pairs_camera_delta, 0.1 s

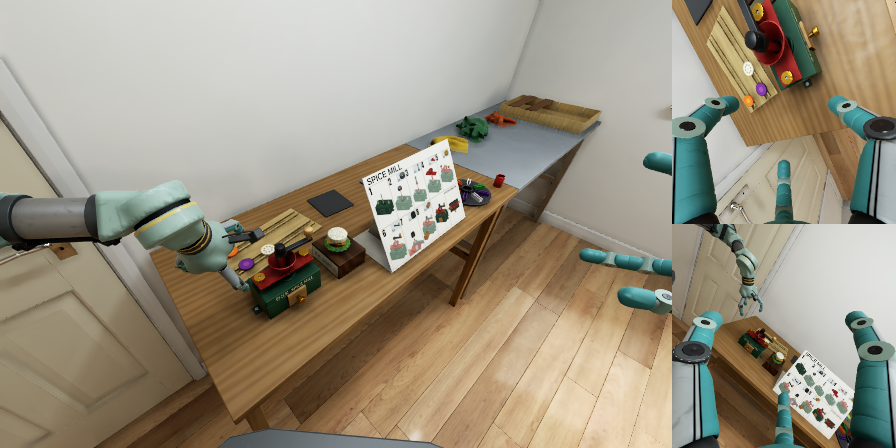R 314 16 308, -86 -26 43, 50 -62 61, 142, tips 0 -82 147, 71 41 147, -71 41 147. L -225 80 586, -2 39 92, 66 70 -28, 110, tips 0 63 147, 55 -32 146, -55 -32 147. Base. Camera 670, 0 -77 -63

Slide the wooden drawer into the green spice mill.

done
